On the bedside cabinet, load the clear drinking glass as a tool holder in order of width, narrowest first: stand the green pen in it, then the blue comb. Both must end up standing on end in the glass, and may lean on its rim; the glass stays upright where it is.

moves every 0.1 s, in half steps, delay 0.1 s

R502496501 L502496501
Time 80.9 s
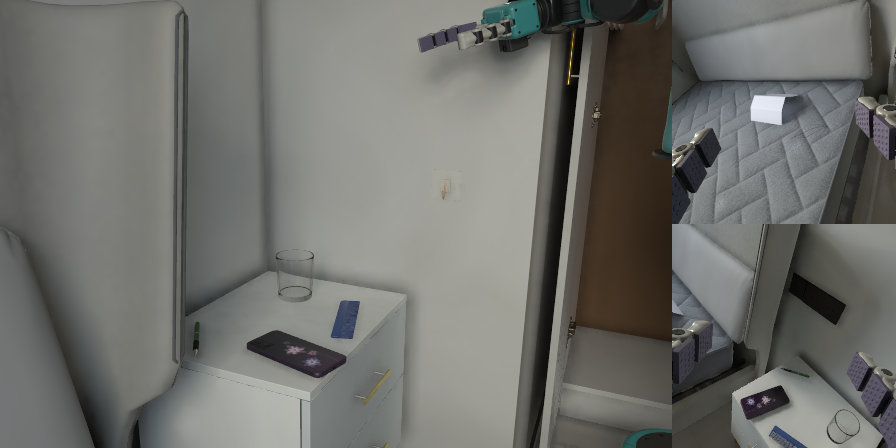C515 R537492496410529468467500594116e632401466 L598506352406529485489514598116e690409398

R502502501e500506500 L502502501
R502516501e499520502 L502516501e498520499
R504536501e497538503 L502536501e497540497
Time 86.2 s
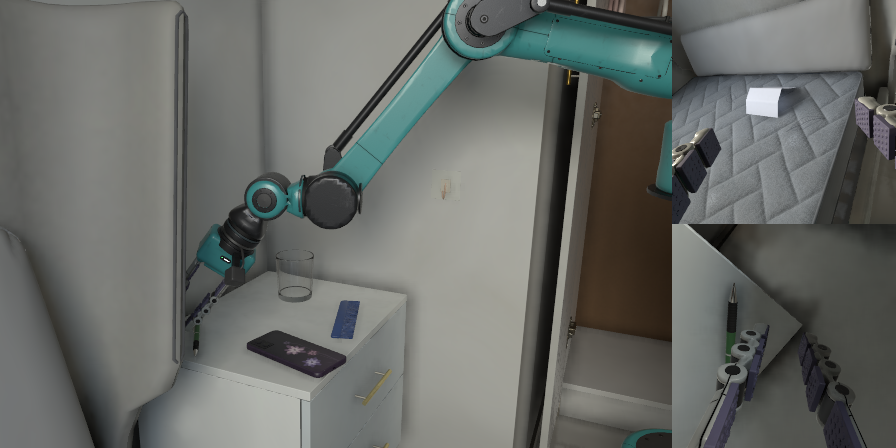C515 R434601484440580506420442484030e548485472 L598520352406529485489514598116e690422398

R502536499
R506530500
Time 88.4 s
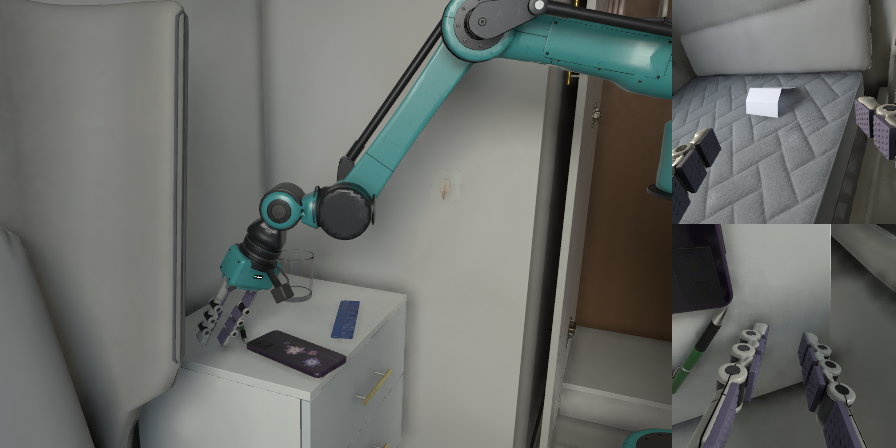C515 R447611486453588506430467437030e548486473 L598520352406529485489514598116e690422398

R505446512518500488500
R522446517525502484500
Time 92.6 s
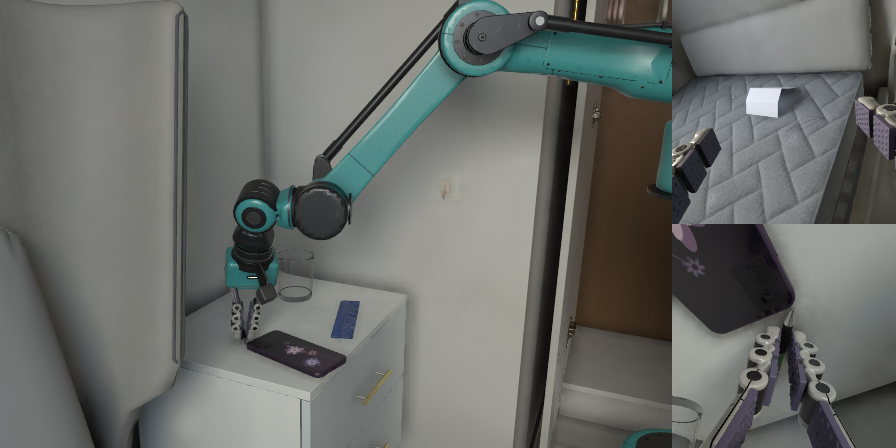C515 R457613496484594531403491476008e546491470 L598520352406529485489514598116e690422398

R497468503502480484500
R497450512505466474500
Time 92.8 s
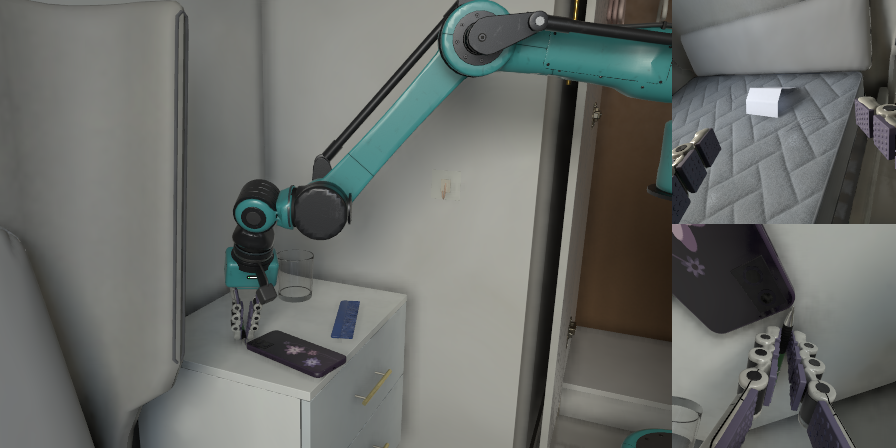C515 R457613496484594531404492475008e546491470 L598520352406529485489514598116e690422398

R501440519505456468500
R506432531504448462500
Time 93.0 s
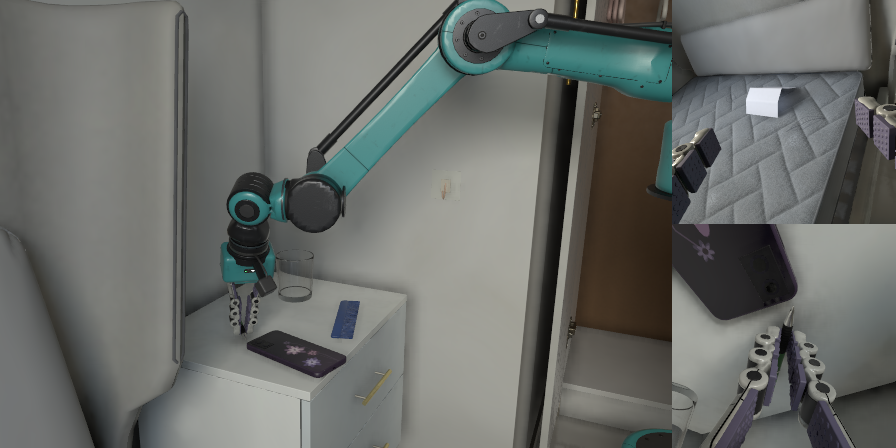C515 R457610497488594531406499467008e547490470 L597520352406529485489514598116e690422398

R514428539506442458500
R519424549505436454500
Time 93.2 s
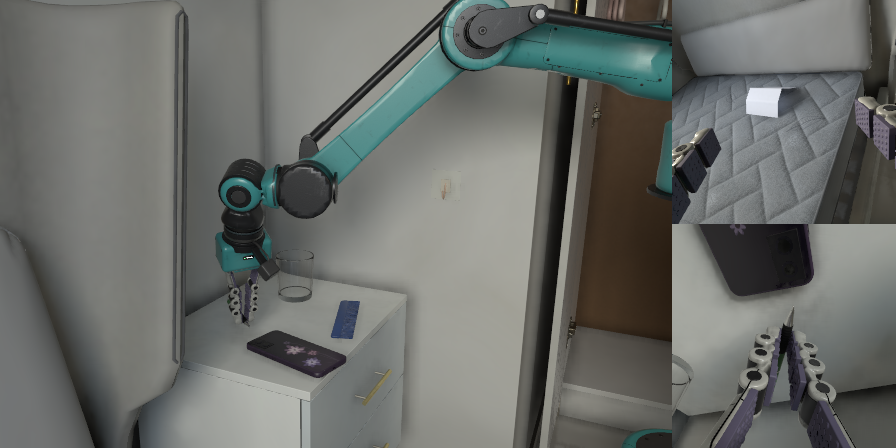C515 R457605499493595531412509454008e547488471 L598520352406529485489514598116e690422398

R526424557506432450500
R530422564506430448500
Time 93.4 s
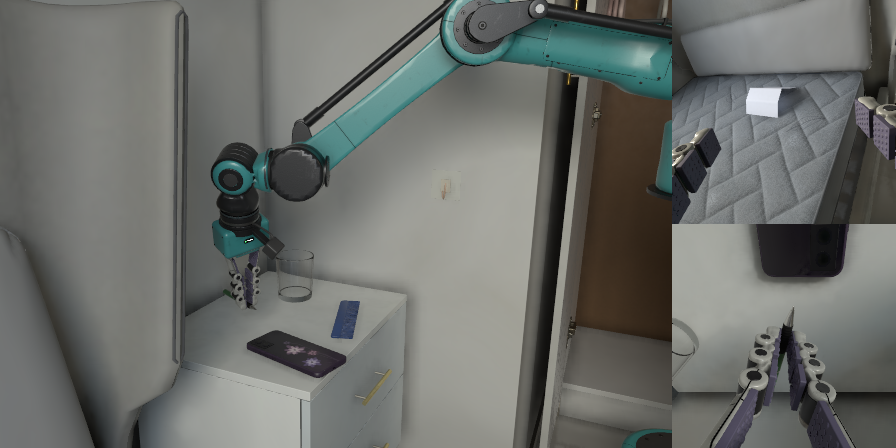C515 R458599503500595532423520440008e547487472 L598520352406529485489514598116e690422398

R532420569506428448500
R536420572506428448500
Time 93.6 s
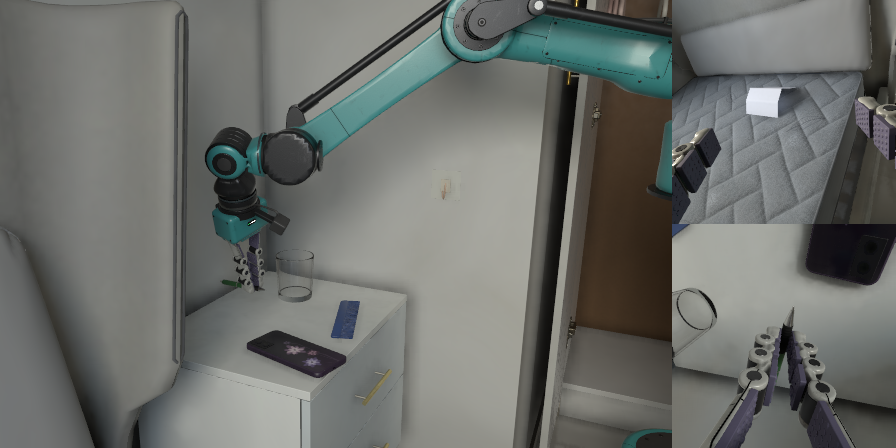C515 R460593508507594534440532426008e548486474 L598520352406529485489514598116e690422398

R539420577507426446500
R540424580507426446500
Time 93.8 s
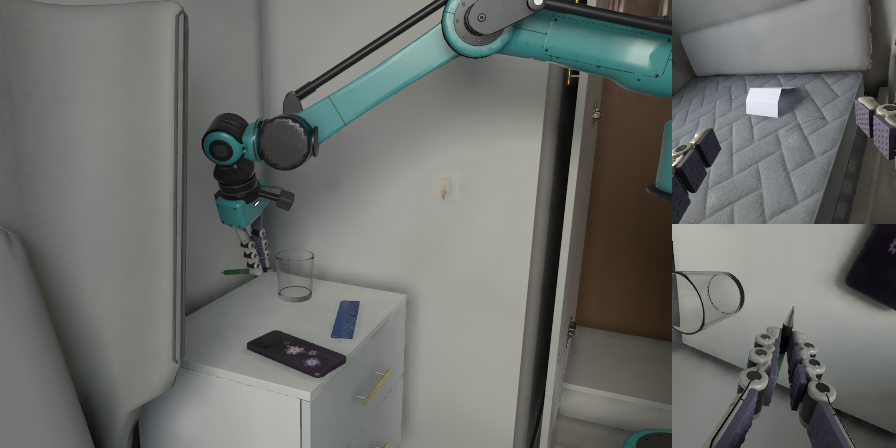C515 R463586513514591538462540417008e548484476 L598520352406529485489514598116e690422398

R540426580507426444500
R540430580507426446500
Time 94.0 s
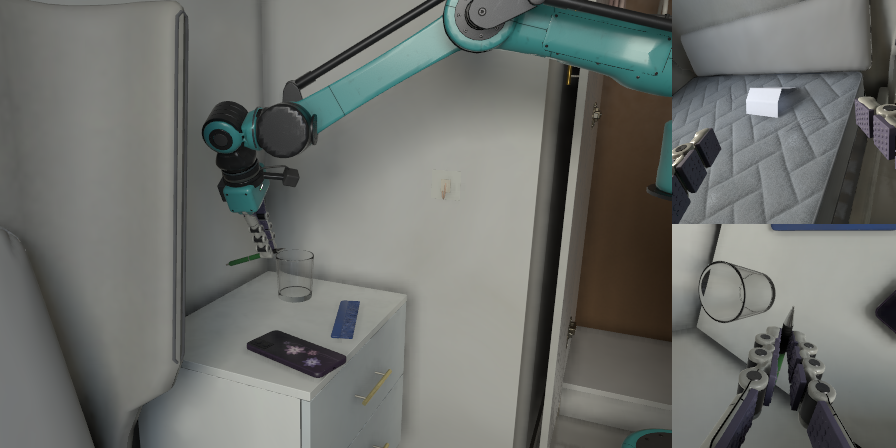C515 R467579522520587545494547412008e549481478 L598520352406529485489514598116e690422398

R540432580507428446500
R541438578507428446500
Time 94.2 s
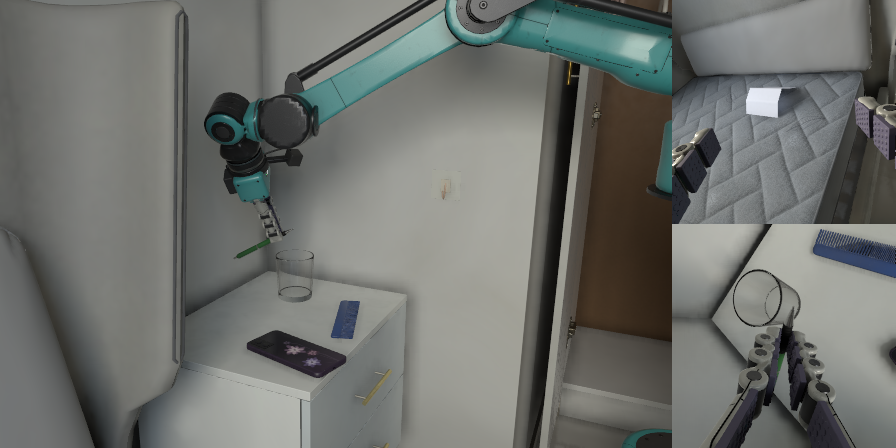C515 R469575527523584549513547413008e550480478 L598520352406529485489514598116e690422398

R539444575507430446500
R536454570506430448500
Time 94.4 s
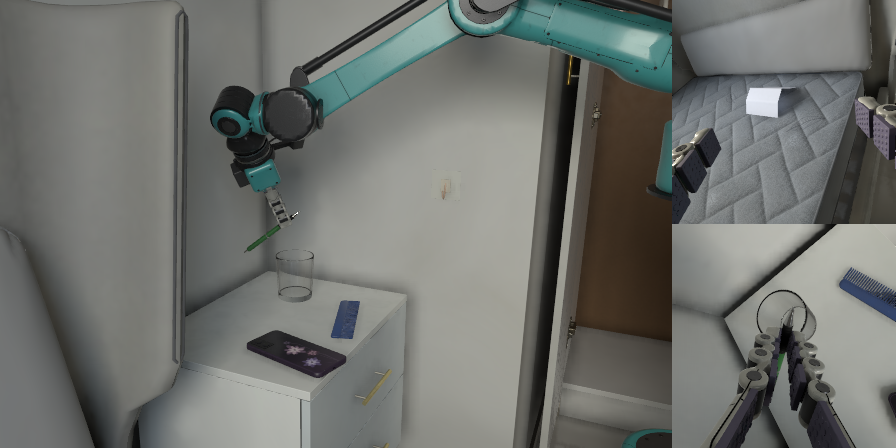C515 R472569533524579556538545419008e551476479 L598520352406529485489514598116e690422398

R533462567506434450500
R529472560505438452500
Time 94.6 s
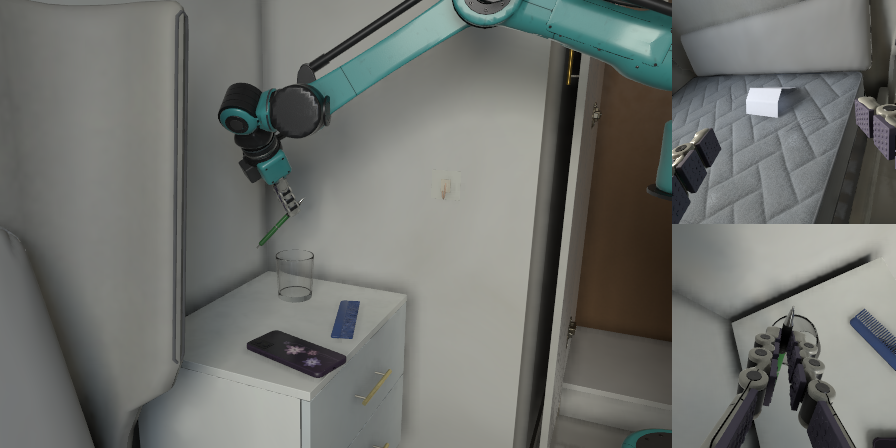C515 R475566539524575562559539430008e552473480 L598520352406529485489514598116e690422397

R525482551506444456500
R520492541504450462500
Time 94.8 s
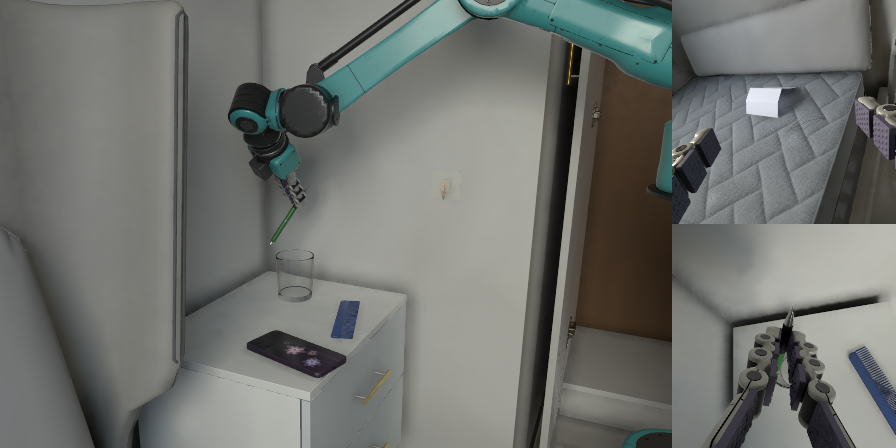C515 R478563545522571567576530443008e554470481 L598520352406529485489514598116e690422397

R516498533505460468500
R511498522503474480500
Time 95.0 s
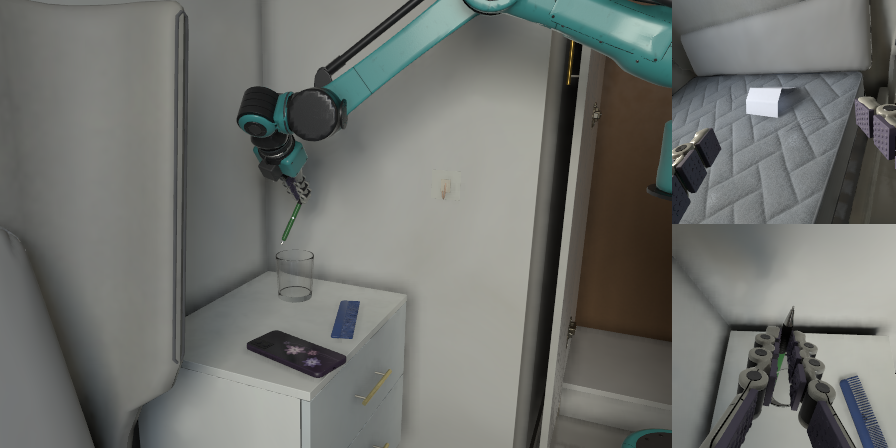C515 R479563548520567572587522456008e554469482 L598520352406529485489514598116e690422397

R505498512501488490500
hold
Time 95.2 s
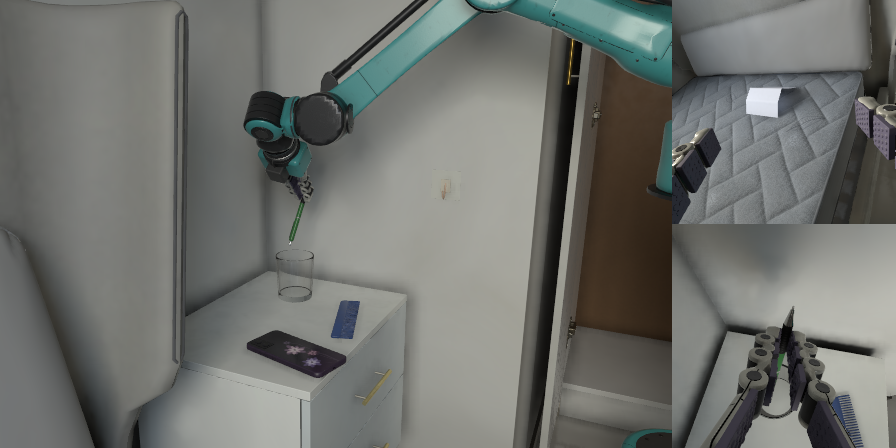C515 R480563551518565574592515464008e555468482 L598520352406529485489514598116e690422397

hold
R502496501500500500500
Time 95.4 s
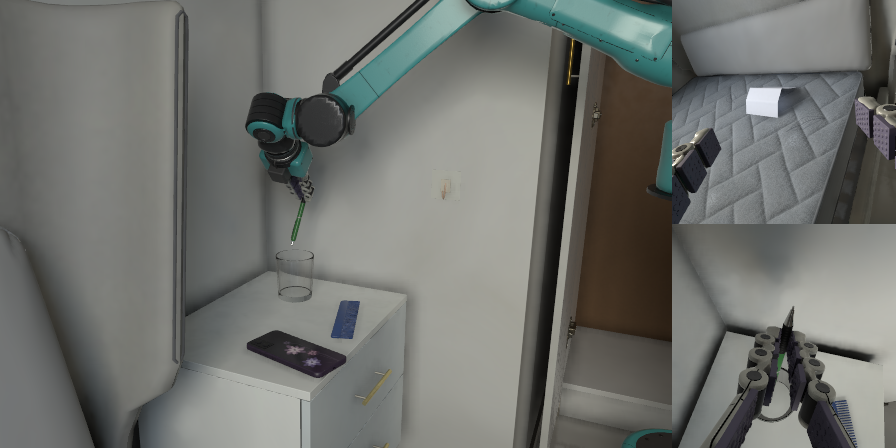C515 R480563551518564574593514466008e555468482 L598520352406529485489514598116e690422398

hold
R501508498
R499528496
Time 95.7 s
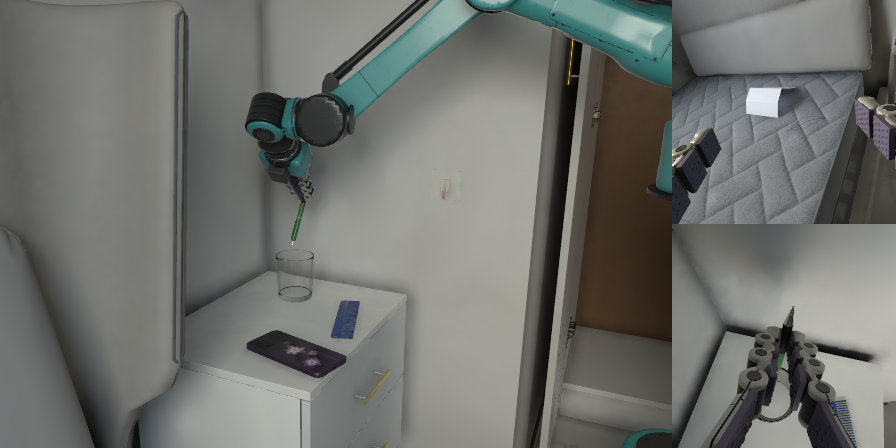C515 R480563551518564574593514466008e555468482 L598520352406529485489514598116e690422397

R498552493
R496570493
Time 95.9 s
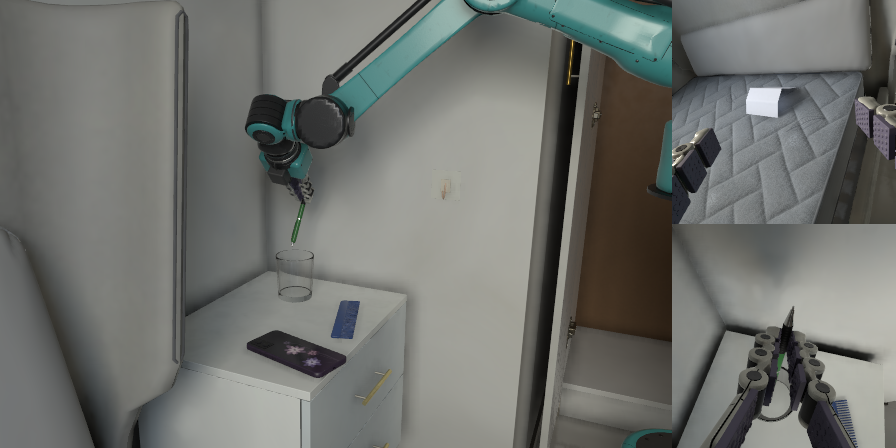C515 R480564551518564574593514466008e554470482 L598520352406529485489514598116e690422397

R496578493
R497578495
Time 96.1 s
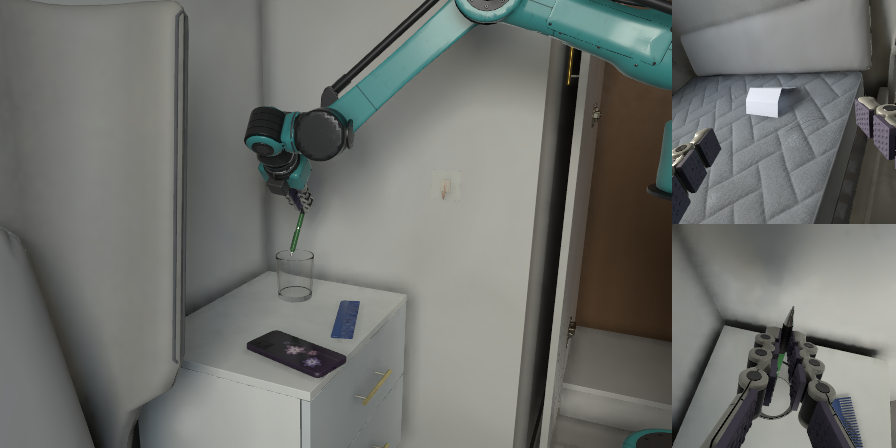C515 R480570550518564575593514466008e553474482 L598520352406529485489514598116e690422398

R499570496
R501560498
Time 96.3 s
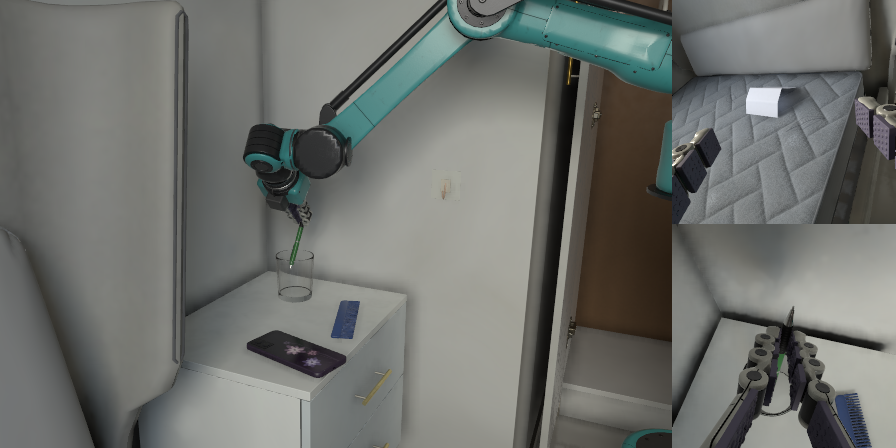C515 R479577549518564575593514466008e551479482 L598520352406529485489514598116e690422398

R501548498
R500534500
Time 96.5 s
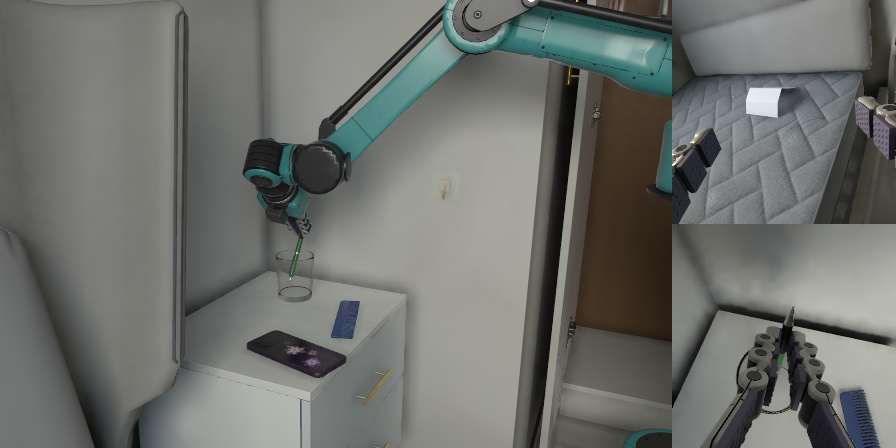C515 R479583549518564575593514466008e550484483 L598520352406529485489514598116e690422398

R502520501
R502508501
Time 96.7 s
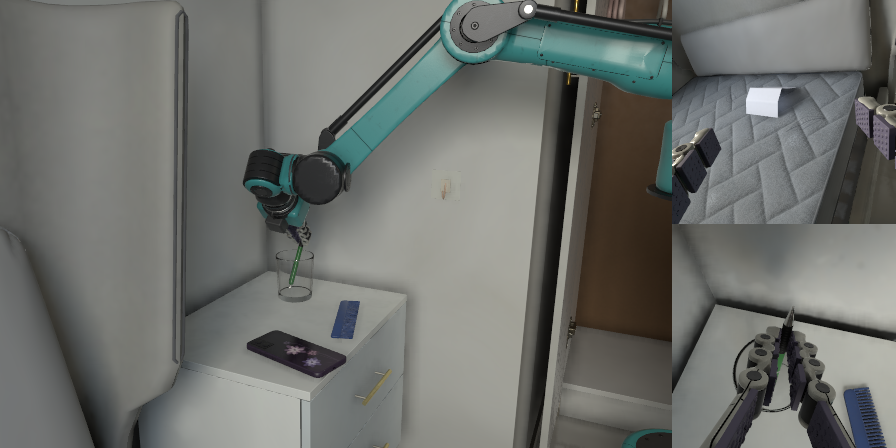C515 R479586549518564575593514466008e549487483 L598520352406529485489514598116e690422398

hold
hold
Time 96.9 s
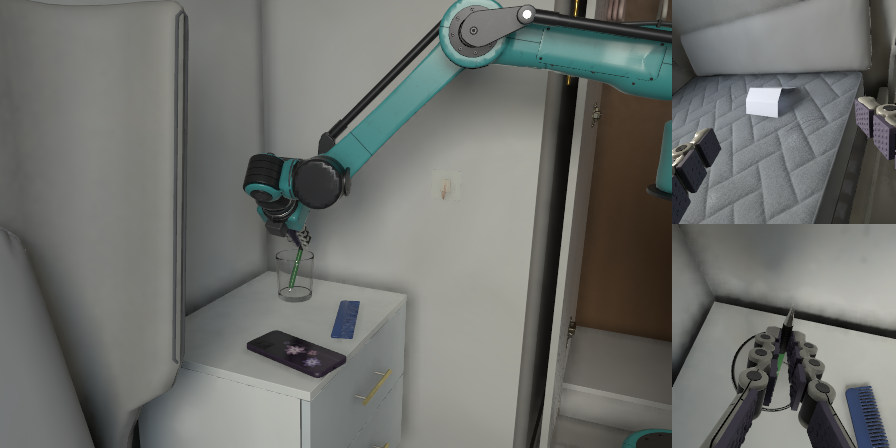C515 R479588549518564575593514466008e549488483 L598520352406529485489514598116e690422398

hold
R502496501500500500522
hold
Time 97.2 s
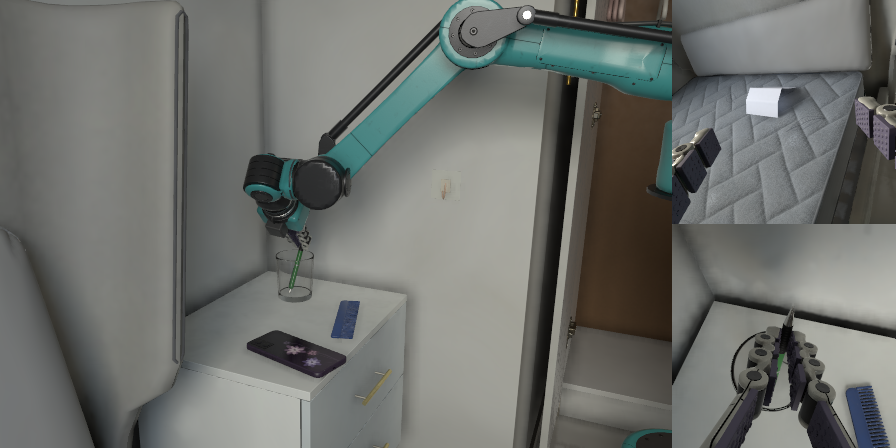C515 R479588549518564574593514466008e549488483 L598520352406529485489514598116e690422398

hold
hold
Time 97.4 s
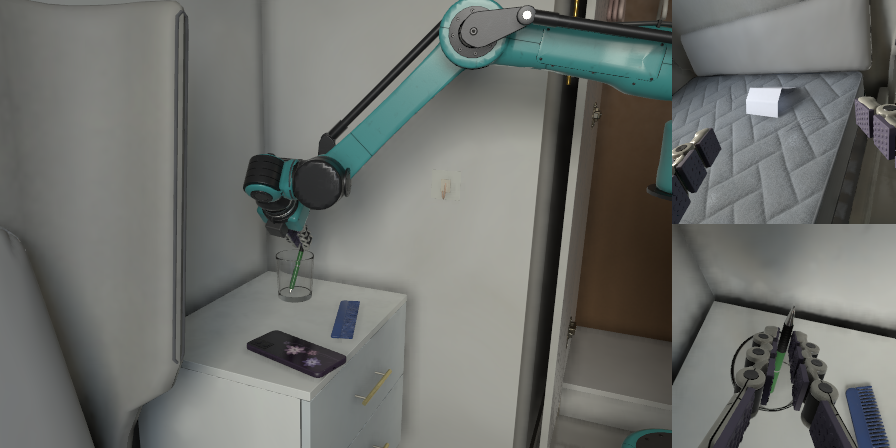C515 R479588549518564575593514466029e549488483 L598520352406529485489514598116e690422397

hold
hold
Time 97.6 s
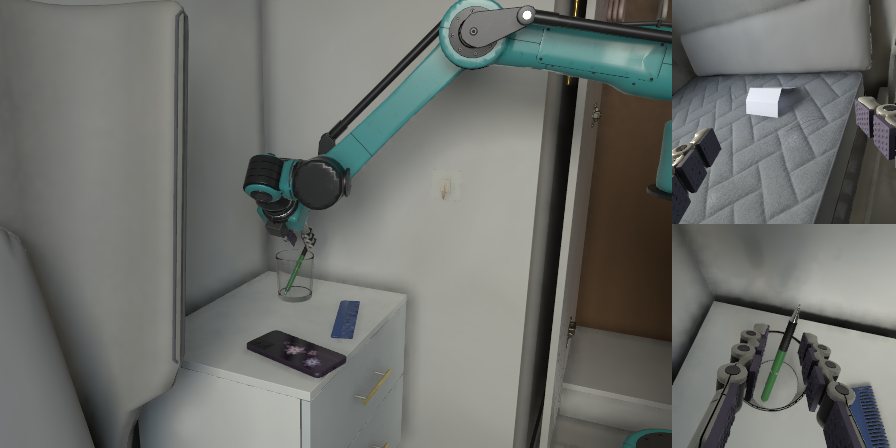C515 R479588549518564575593514466030e549488483 L598520352406529485489514598116e690422397

R516488488489496501526
R532480476478490504500
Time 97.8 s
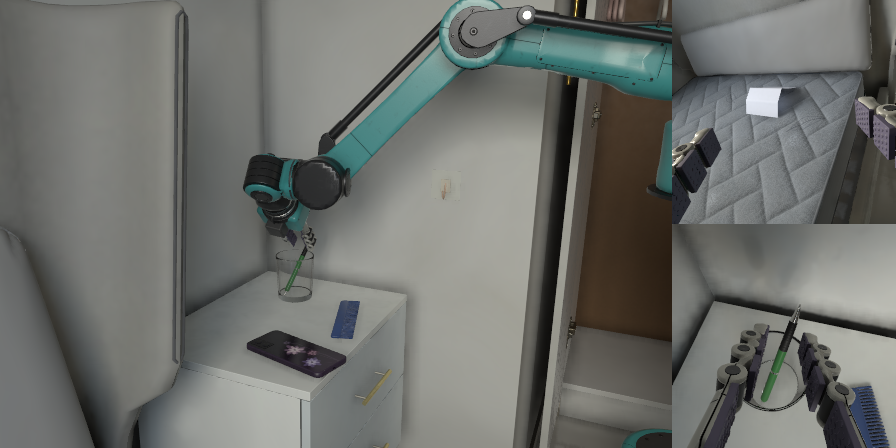C515 R479588549518564574593513466033e549487483 L598520352406529485489514598116e690422398

R553472459465486505500
R566472450459484505500
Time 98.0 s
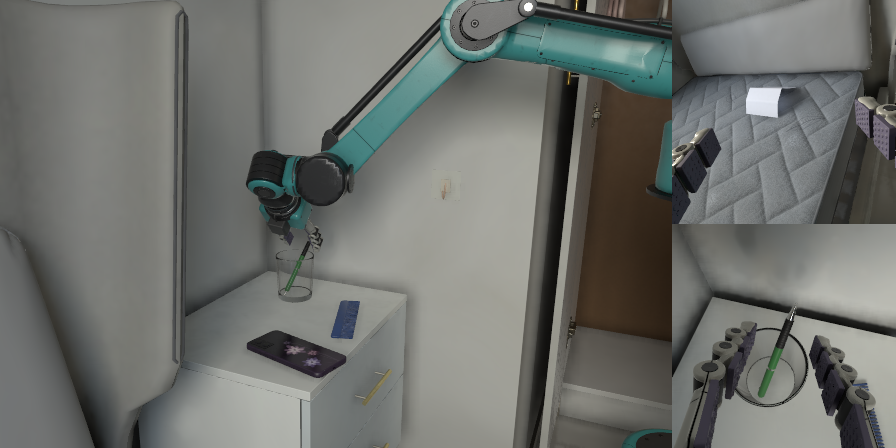C515 R482587547515569571594512468056e551478483 L597520352406529485489514598116e690422397

R573484441455482504500
R573498439453482504500
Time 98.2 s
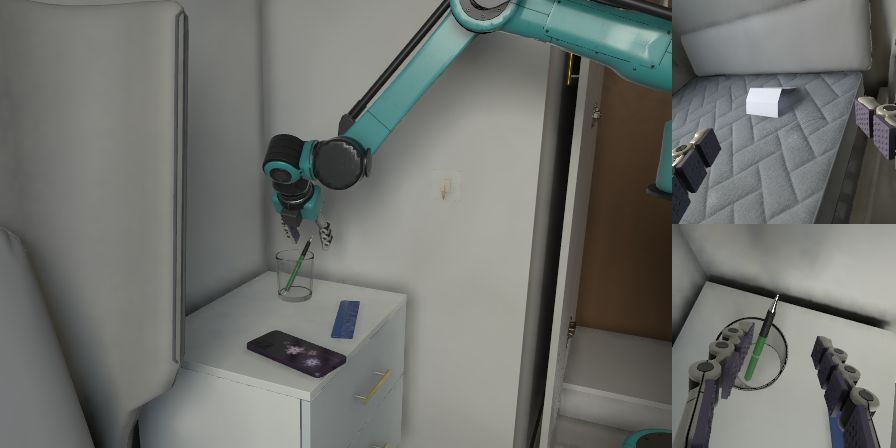C515 R486585544512575565595511470056e553473483 L598520352406529485489514598116e690422397

R569520440451482503500
R561540446452482501500
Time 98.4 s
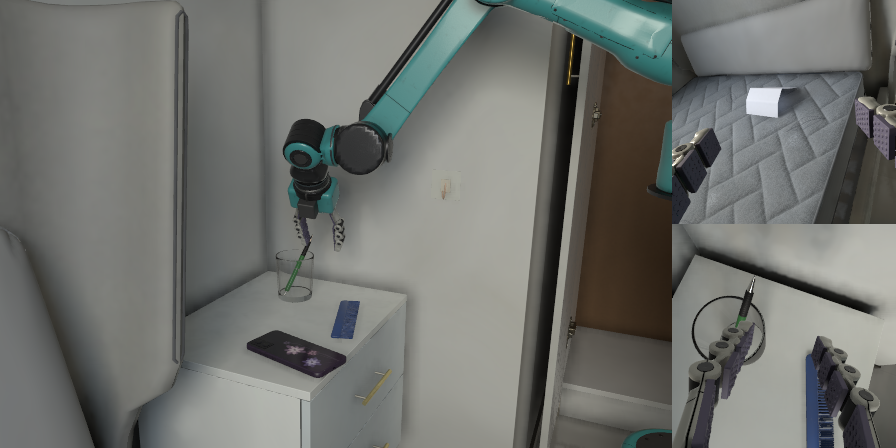C515 R492585539508583555596508475056e557464484 L598520352406529485489514598116e690422397

R551558452450482501500
R540568459452484501500
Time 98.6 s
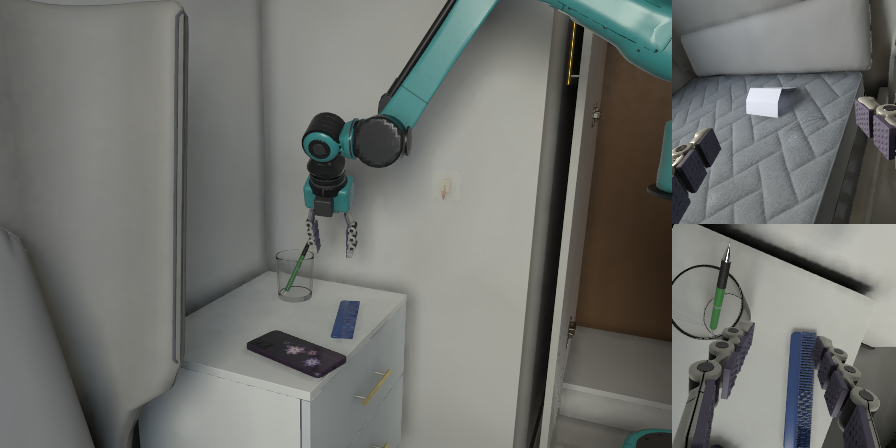C515 R497587534504590544598506479056e560460486 L598520352406529485489514598116e690422397

R532568467454484500500
R524560475461486499500
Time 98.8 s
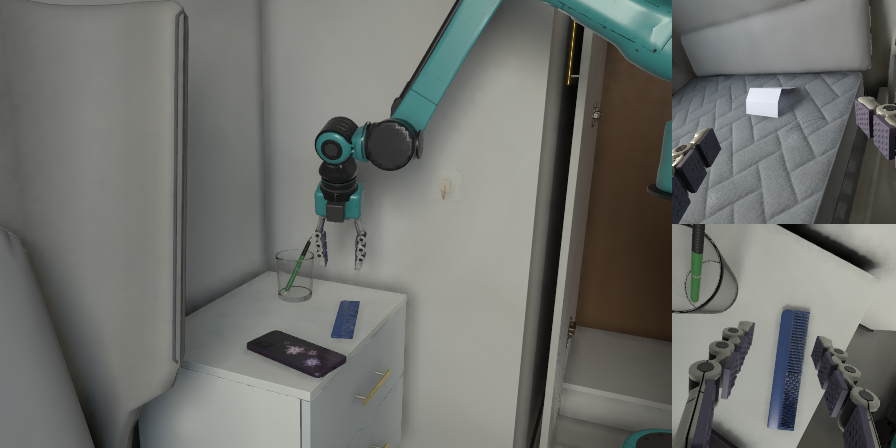C515 R501593530503595532598503483056e561460489 L598520352406529485489514598116e690422397

R514540485473490499500
hold
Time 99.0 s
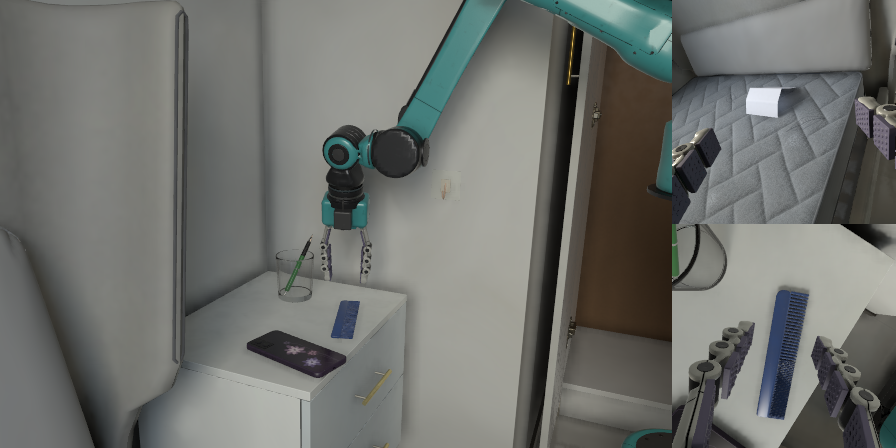C515 R503600528502598518599501488056e560464493 L598520352406529485489514598116e690422397

R502504499494498500500
R502498501
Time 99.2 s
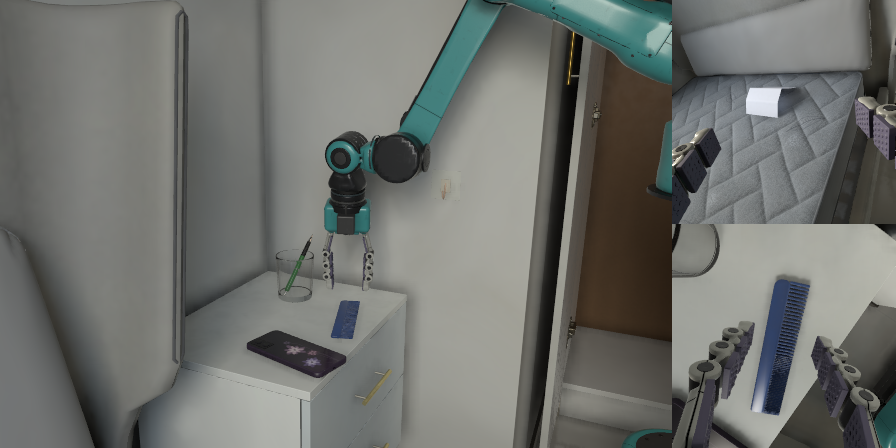C515 R504601527501599515599500489056e560465494 L597520352406529485489514598116e690422397

hold
hold
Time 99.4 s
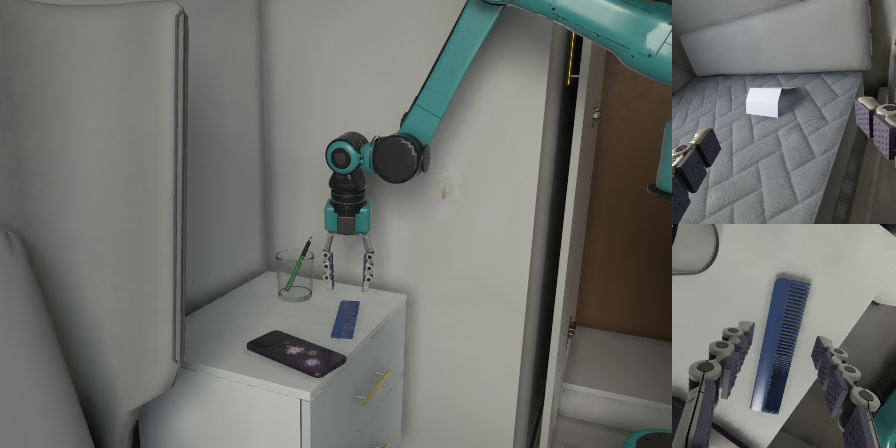C515 R504602527501599514599500489056e560465494 L598520352406529485489514598116e690422397

hold
hold
R502498499
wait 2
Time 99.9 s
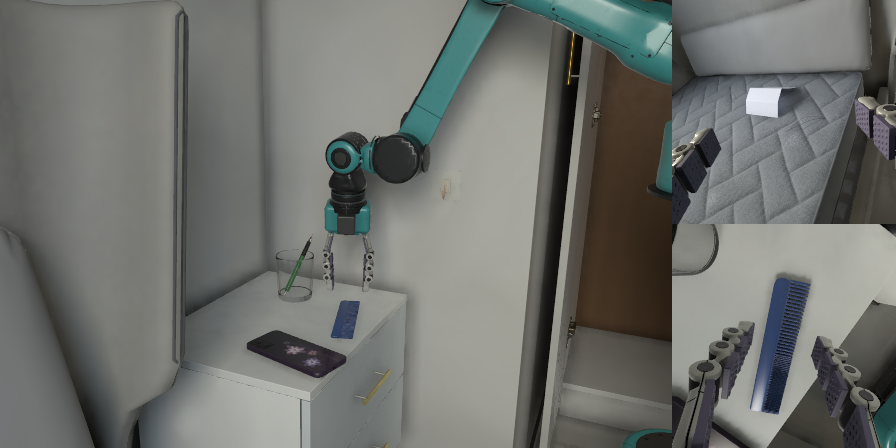C515 R504602527501599514599500489056e560465494 L598520352406529485489514598116e690422397

hold
R501514502500502500500
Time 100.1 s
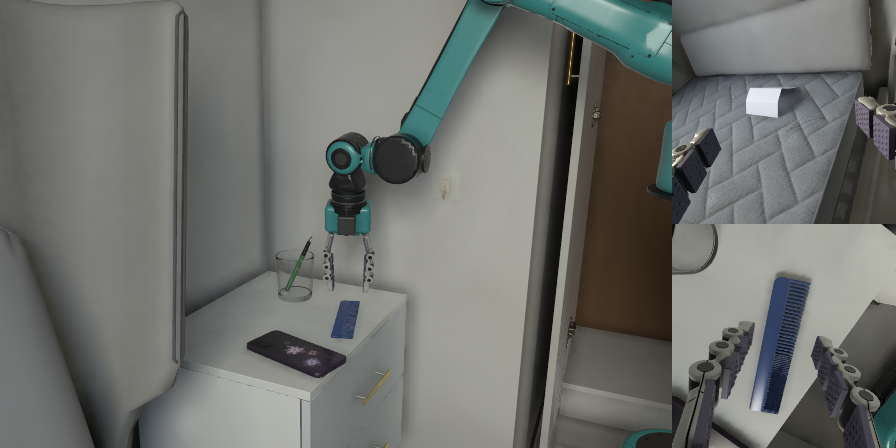C515 R504602527501599514599500489056e560465494 L598520352406529485489514598116e690422397

R501530504
R500544506
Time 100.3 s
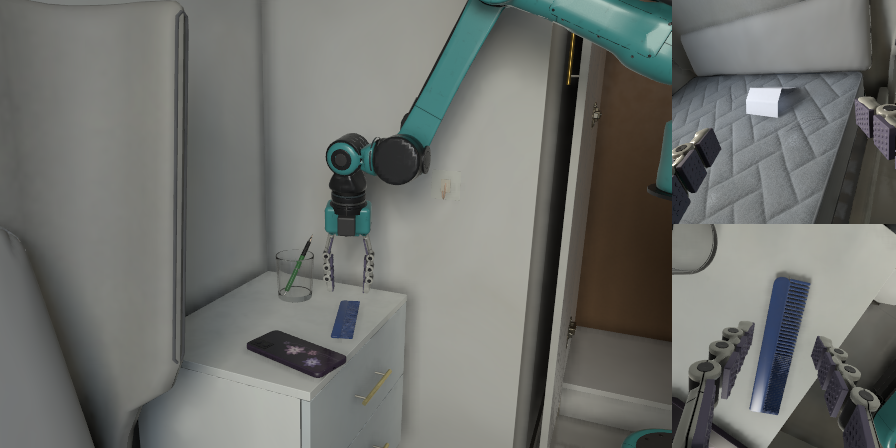C515 R504603527501599514599500489056e560465494 L598520352406529485489514598116e690422397

R500544508
R500540506
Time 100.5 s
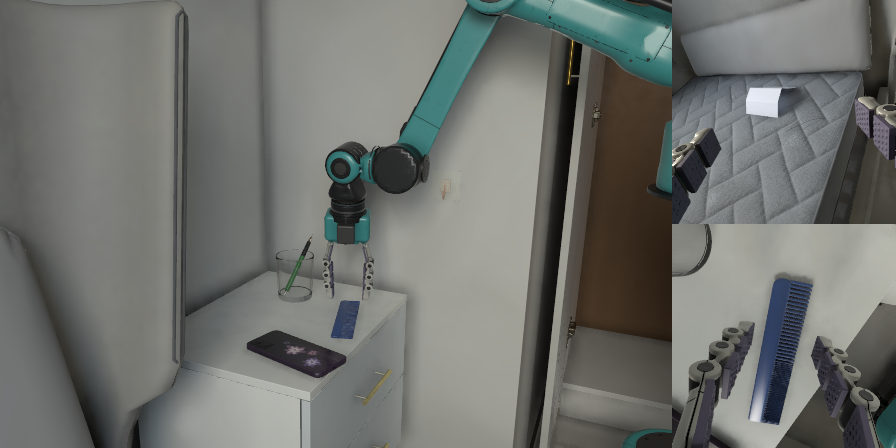C515 R504607527502599514599500489056e559469495 L598520352406529485489514598116e690422397

R503532505
R501524502
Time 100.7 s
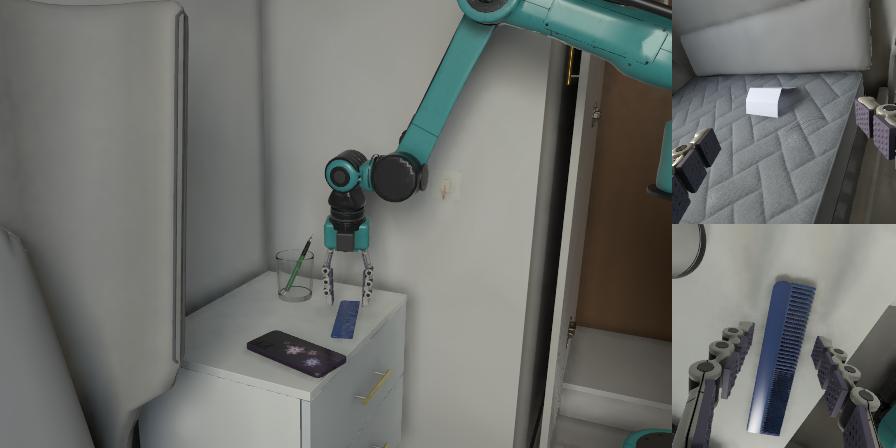C515 R504611528502599514599500489056e558472496 L598520352406529485489514598116e690422397

R501516502
R501508502
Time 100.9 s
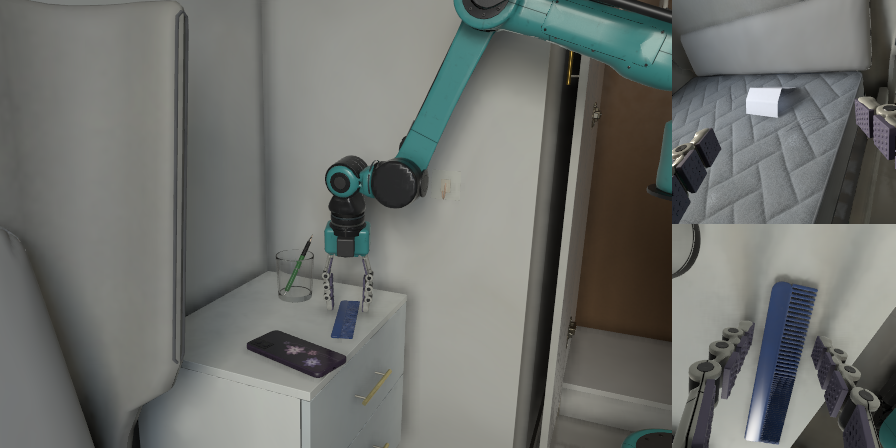C515 R504613528502599514599500489056e557474496 L598520352406529485489514598116e690422397

R501502502
hold
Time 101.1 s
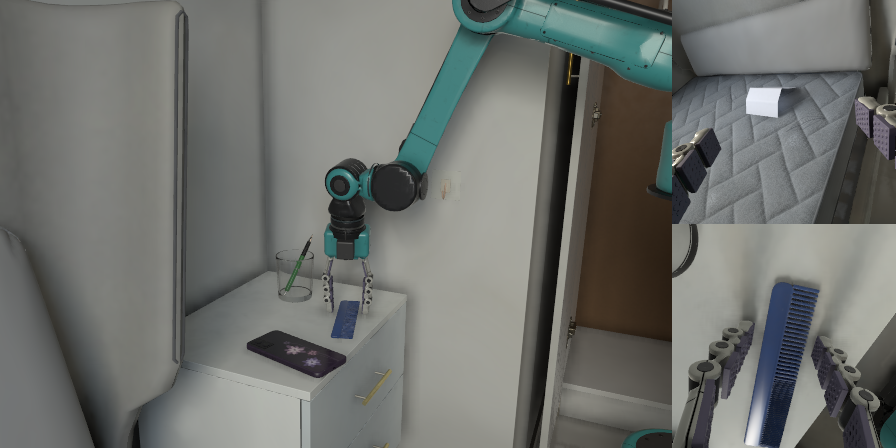C515 R504614528502599514599500489056e557475496 L598520352406529485489514598116e690422397

hold
R502498501500500500490
R502498501500500500490
R502498501500500500490
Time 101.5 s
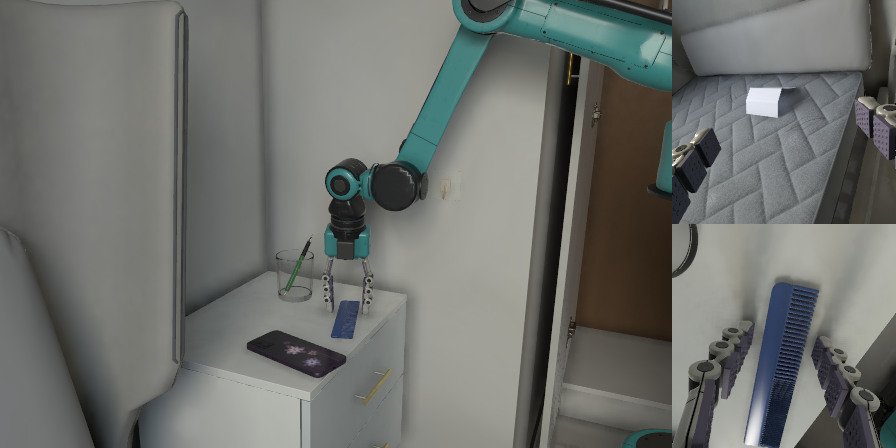C515 R504614528501599514599500489056e557475496 L598520352406529485489514598116e690422397

R502498501500500500490
R499500502500500500488
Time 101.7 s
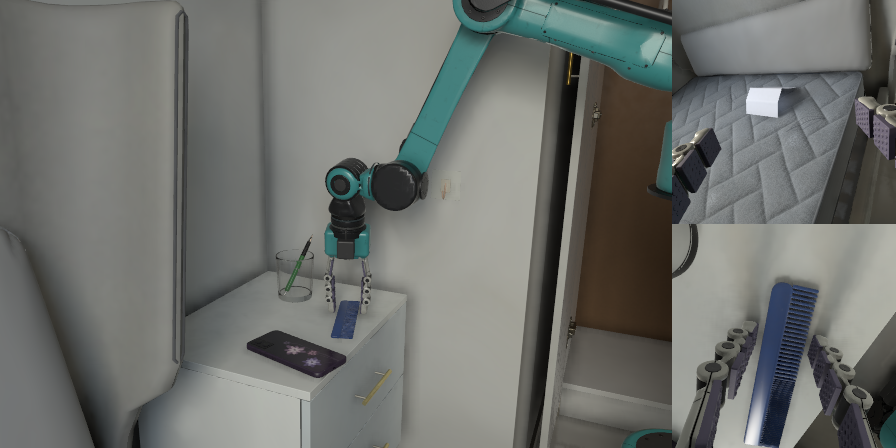C515 R504614528502599514599500489046e557475496 L598520352406529485489514598116e690422397

hold
hold
